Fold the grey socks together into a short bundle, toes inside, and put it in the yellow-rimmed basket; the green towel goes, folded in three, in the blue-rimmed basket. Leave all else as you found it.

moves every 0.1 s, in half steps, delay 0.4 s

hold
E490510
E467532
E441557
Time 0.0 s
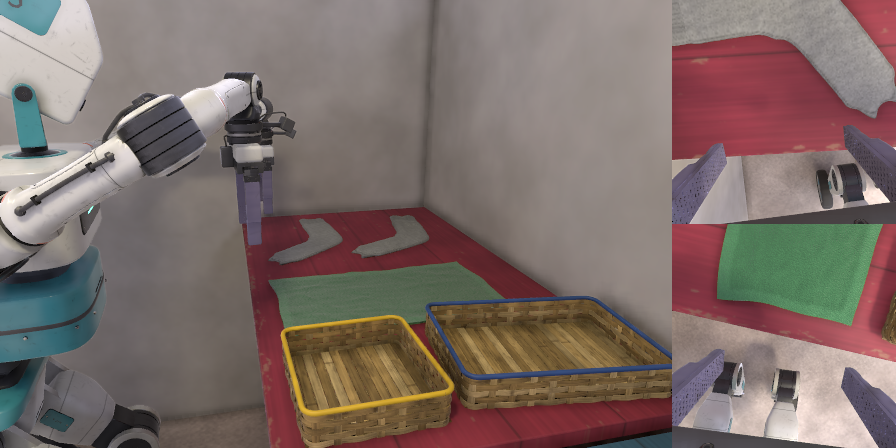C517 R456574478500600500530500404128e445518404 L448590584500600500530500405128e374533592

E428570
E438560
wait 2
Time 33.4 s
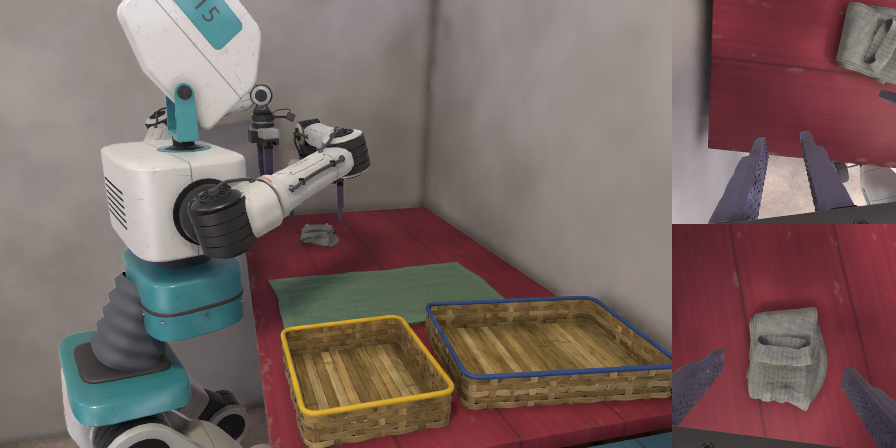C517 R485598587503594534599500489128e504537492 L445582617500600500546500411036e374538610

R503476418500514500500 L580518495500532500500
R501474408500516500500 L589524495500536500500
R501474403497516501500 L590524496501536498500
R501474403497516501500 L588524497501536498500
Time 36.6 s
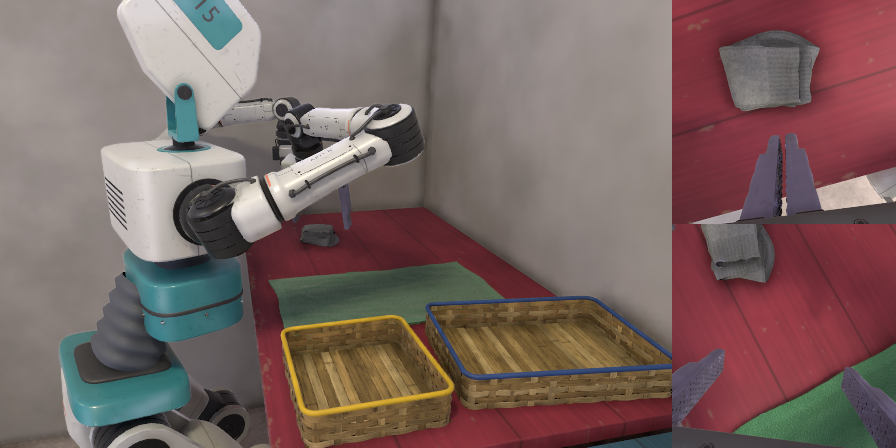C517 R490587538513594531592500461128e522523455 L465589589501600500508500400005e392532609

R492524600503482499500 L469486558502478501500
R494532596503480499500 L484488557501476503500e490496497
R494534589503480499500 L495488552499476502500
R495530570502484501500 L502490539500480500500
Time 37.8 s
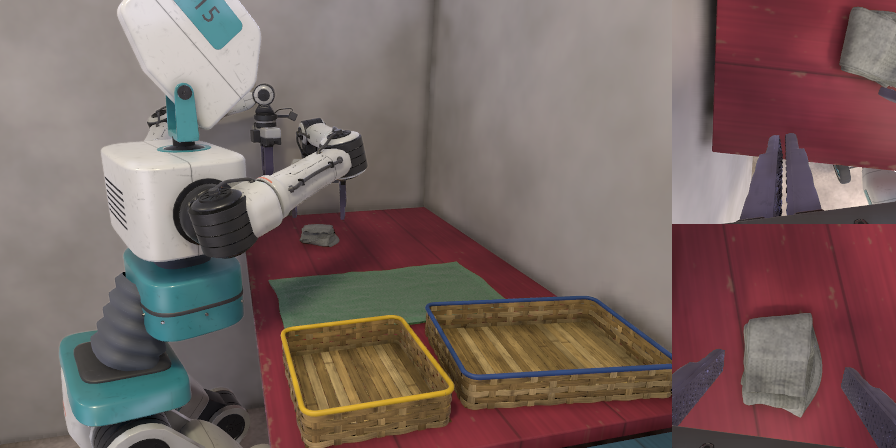C517 R486598589504594534599500489128e503538493 L446582619500600500545500411005e375537610

R499536506
R501546507
R503550508
R500550509
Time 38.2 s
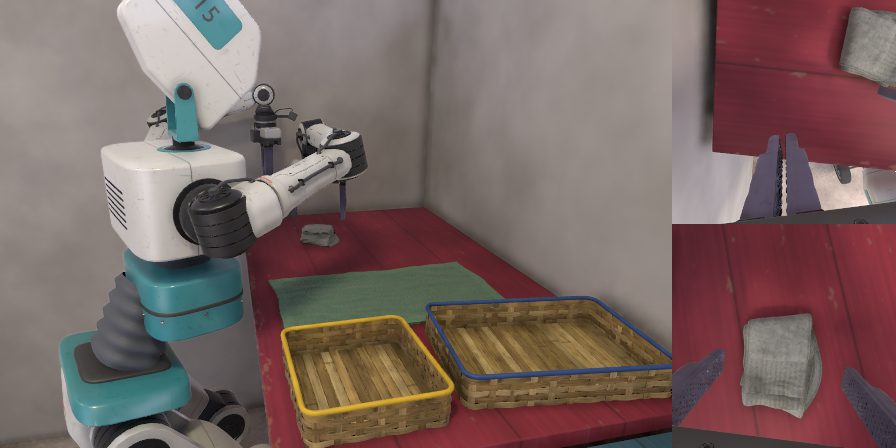C517 R486600589504594534599500489128e502540494 L446582619500600500545500411005e375537610

R501538507
R502526505
R499512502
R498504499
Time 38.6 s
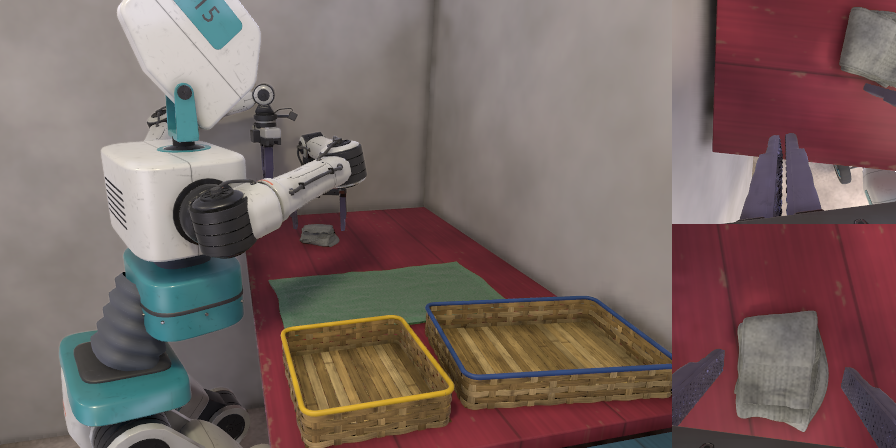C517 R487610591504594534599500489128e502545496 L446582619500600500545500411005e375537610

R500500500
R500500500500500500460
R500500500500500500460
R500500500500500500460
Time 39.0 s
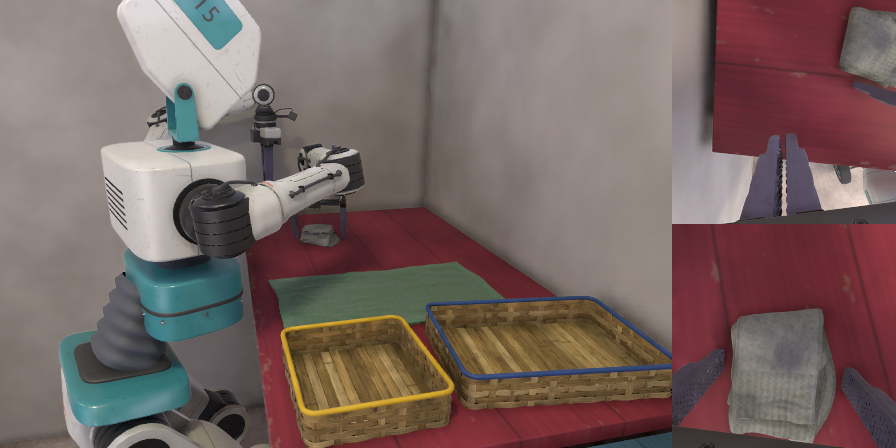C517 R486615592504594534599500489128e502547496 L446582619500600500545500411005e375537610

hold
R500500500500500500460
R500500500500500500460
R500500500500500500490
R500500500500500500490
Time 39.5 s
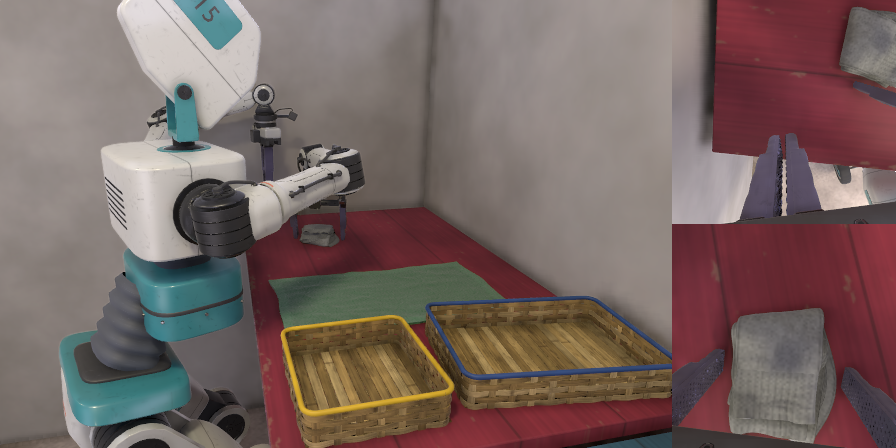C517 R487615592504594534599500489111e502547496 L446582619500600500545500411005e375537610

R500500500500500500490
R500500500500500500490
R500500500500500500490
R500500500500500500490
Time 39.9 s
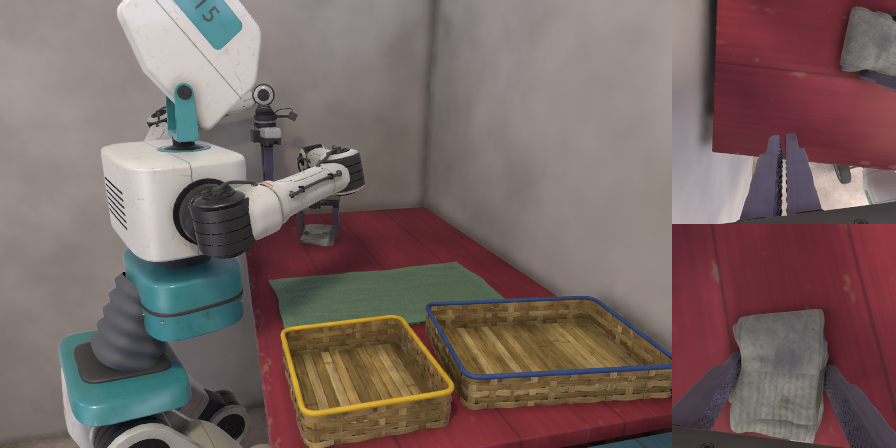C517 R487615592504594534599500489067e502547496 L446582619500600500545500411005e375537610

R500500500500500500490
R500500500500500500490
R500500500500500500490
R500500500500500500490
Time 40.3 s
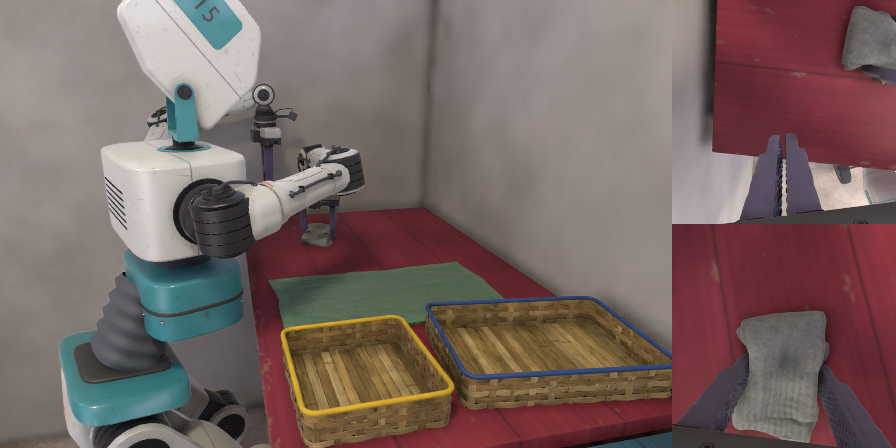C517 R487615592504594534599500489051e502547496 L446582619500600500545500411005e375537610

R500500500500500500490
R500500500500500500490
R500500500500500500490
R500500500500500500490
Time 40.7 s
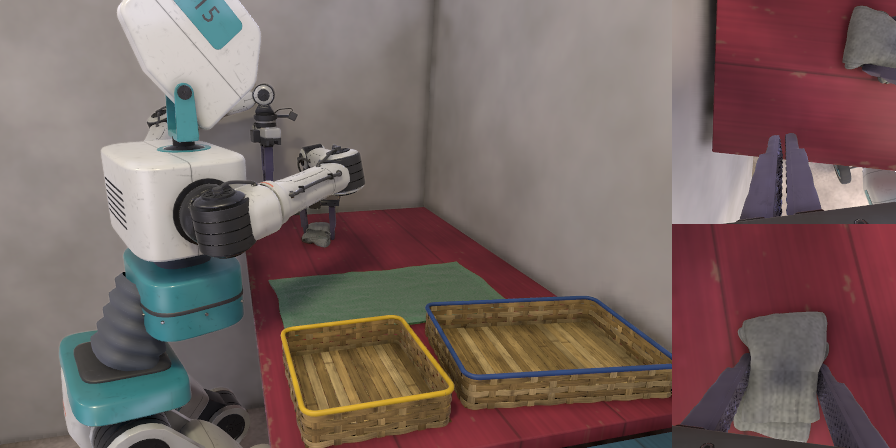C517 R487615592504594534599500489056e502547496 L446582619500600500545500411005e375537610

R500500500500500500490
R500500500500500500490
R500500500500500500490
R500500500500500500490
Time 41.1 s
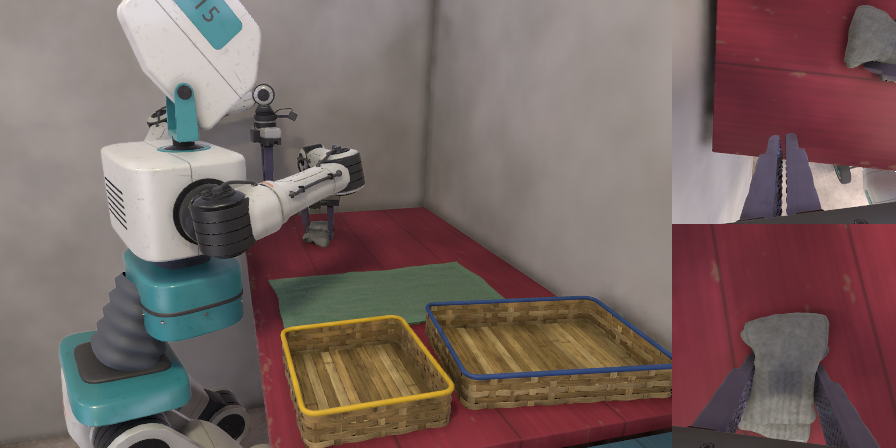C517 R487615592504594534599500489039e502547496 L446582619500600500545500411005e375537610

R500500500500500500490
R500500500500500500490
R500500500500500500490
R500500500500500500490
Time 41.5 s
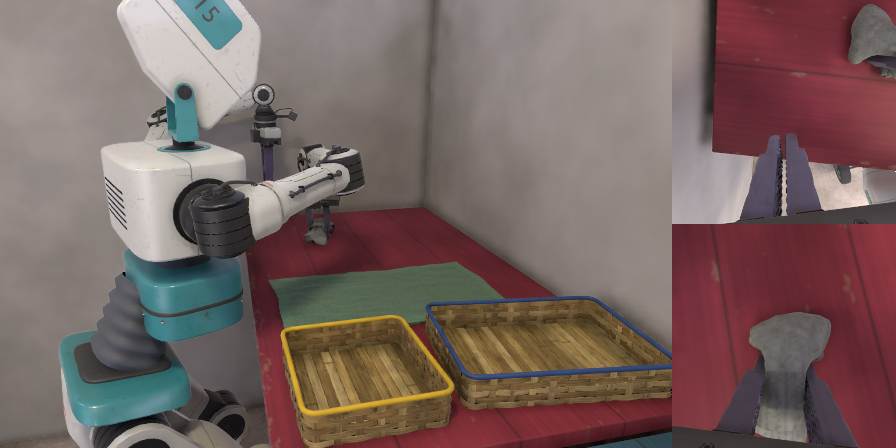C517 R487615592504594534599500489030e502547496 L446582619500600500545500411005e375537610

hold
R500500500500500500490
R500500500500500500490
R500500500500500500490
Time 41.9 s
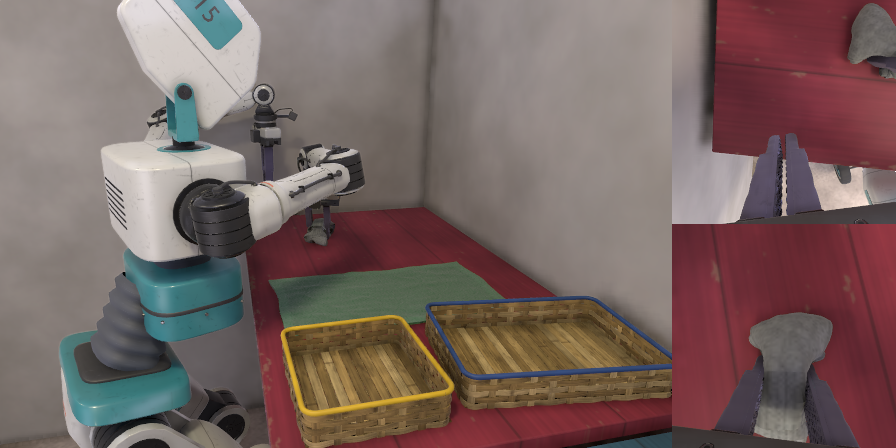C517 R487615592504594534599500489026e502547496 L446582619500600500545500411005e375537610

R500500500500500500490
R500502500500500500491
R500502500500500500491
hold
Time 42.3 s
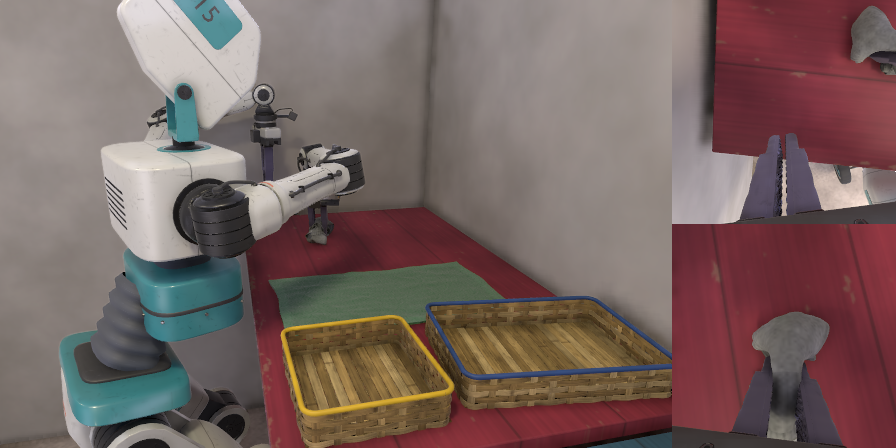C517 R487615592504594534599500489018e502547496 L446582619500600500545500411005e375537610

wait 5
R502480496
R503458490
R508432481
R513416471500502500500
R515418458495508502500
R519430447492518503500
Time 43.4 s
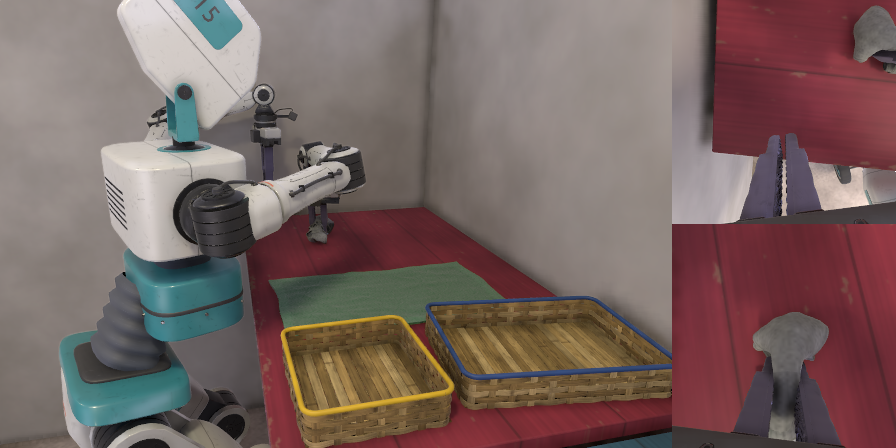C517 R487612591504594534599500489018e502546496 L446582619500600500545500411005e375537610

R524446438489526503500e514454469
R527458433486530506500
R528464429484532505500
R527468431485532503500
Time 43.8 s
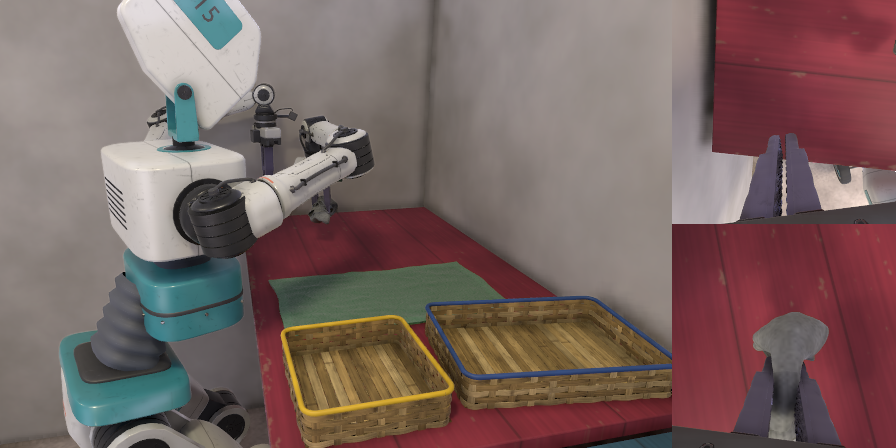C517 R490593582505595531598500482018e507535489 L446582619500600500545500411005e375537610

R521476443489526503500
R514486460492516503500
R508494480495508502500
R501498494497504501500
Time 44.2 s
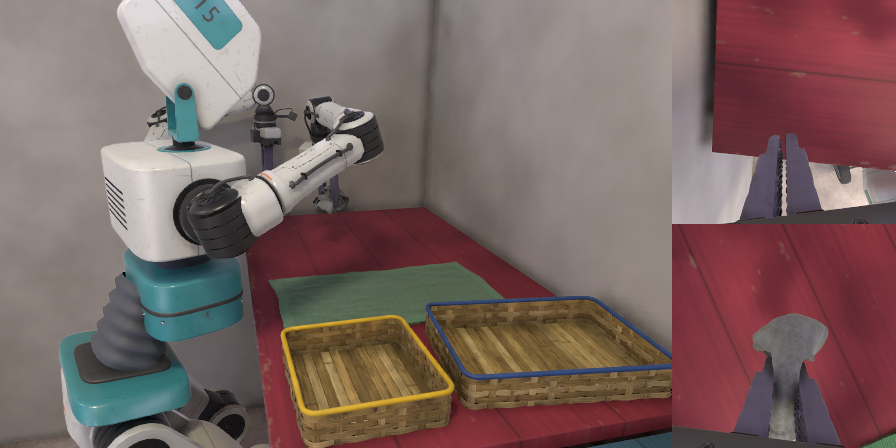C517 R496585566508598520591500459017e510527481 L446582619500600500545500411005e375537610

hold
hold
R502500501
hold
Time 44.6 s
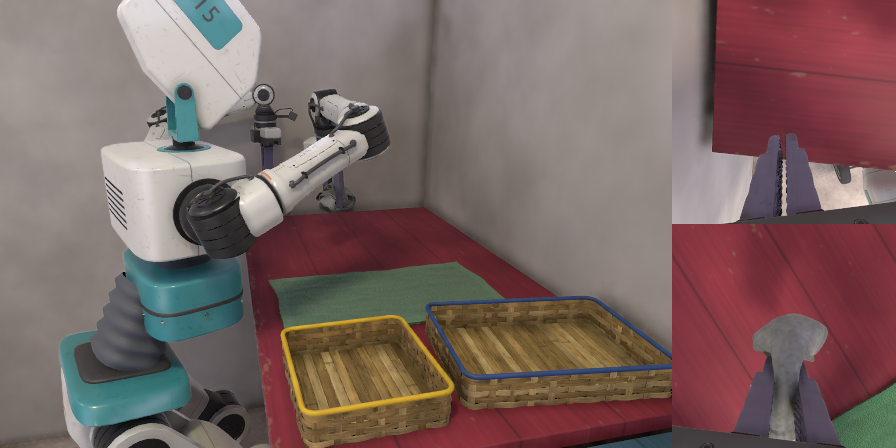C517 R498583561508599515588500453017e511526478 L446582619500600500545500411005e375537610

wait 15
B500500497
B501500488
R500500500500502500500 B502500473
R503500499 L503500499 B504500458
B505500446
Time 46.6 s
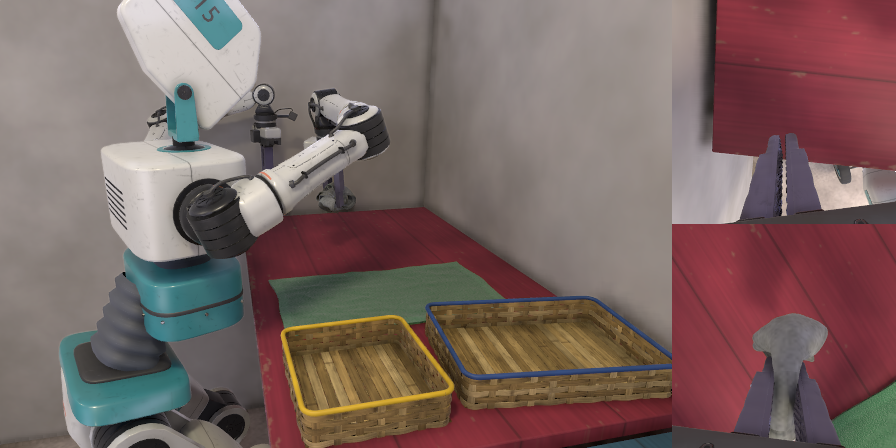C517 R499583561508599515588500452017e511526478 L447582619500600500545500411005e376537610

L504500500 B506500438
R501500498 B506499433
B506499432
B506500435
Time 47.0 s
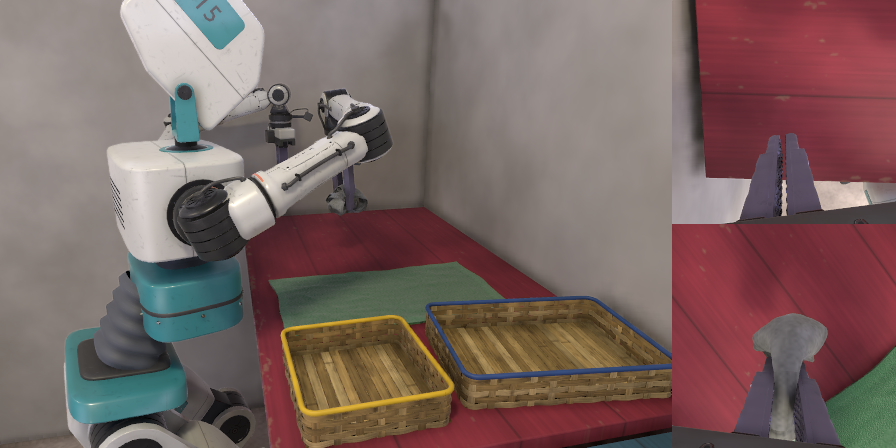C517 R509583550510598514581500442017e512526467 L465582615500600500534500406005e393537614

B505500442
B504500452
B503500465
R498500502 L498500502 B502500480
